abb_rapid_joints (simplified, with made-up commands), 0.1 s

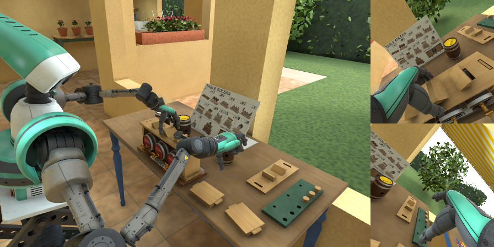R joints -7 66 28 124 41 -47 30, 547 -403 252, 55 -8 -83, 83 0 55, 96, tips 15 -12 123, 24 104 125, 6 106 126, -10 40 66, -22 40 59. L joints 88 25 -73 101 48 -86 73, 555 -17 187, 0 -12 -99, -100 0 0, 81, tips 15 1 125, 21 -95 126, 4 -95 126, -13 -95 122, -27 -95 107. Torso joints 205. Base. Camera -24 -837 712, 57 69 -44, 78 -63 2
T_ROB_R: MoveAbsJ [-6.9,65.8,28.1,124.2,41.2,-47.1,29.9], v10, fine, tool0;
T_ROB_R: g_MoveTo 96.0;
T_ROB_R: Set_thumb [15.0,-11.8,123.1];
T_ROB_R: Set_index [23.5,104.2,124.9];
T_ROB_R: Set_middle [6.0,105.7,125.9];
T_ROB_R: Set_ring [-9.8,40.3,65.7];
T_ROB_R: Set_little [-21.8,39.6,59.2];
T_ROB_L: MoveAbsJ [87.6,25.1,-73.2,101.1,47.8,-85.8,72.8], v10, fine, tool0;
T_ROB_L: g_MoveTo 81.0;
T_ROB_L: Set_thumb [14.7,1.2,124.8];
T_ROB_L: Set_index [21.2,-94.8,125.9];
T_ROB_L: Set_middle [4.0,-95.0,125.8];
T_ROB_L: Set_ring [-12.7,-95.3,121.9];
T_ROB_L: Set_little [-27.2,-94.8,107.1];
Set_torso [204.7];
Set_base [0.0,0.0,0.0];

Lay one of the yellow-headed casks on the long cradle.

T_ROB_R: Set_thumb [15.0,-11.6,123.5];
T_ROB_R: Set_index [23.6,105.8,124.6];
T_ROB_R: Set_middle [6.1,105.4,125.8];
T_ROB_R: Set_ring [-9.8,40.4,65.4];
T_ROB_R: Set_little [-21.6,39.6,59.2];
T_ROB_L: MoveAbsJ [88.8,24.7,-71.9,100.8,49.0,-87.2,72.1], v100, fine, tool0;
T_ROB_L: g_MoveTo 80.9;
T_ROB_L: Set_thumb [14.6,1.0,124.8];
T_ROB_L: Set_ring [-12.7,-95.7,121.9];
T_ROB_L: Set_little [-27.1,-94.8,107.6];
